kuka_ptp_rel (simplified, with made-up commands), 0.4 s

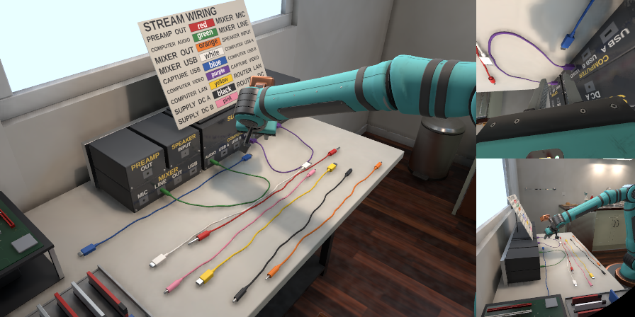R joints 0 12 103 -47 52 85, 825 -129 96, 34 -57 -74, 86 51 0, 32. Camera 201 656 677, 56 -62 -56, -74 -67 0

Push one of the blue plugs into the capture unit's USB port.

PTP_REL {A1 -4.29, A2 5.31, A3 -4.57, A4 -4.86, A5 11.50, A6 13.83}
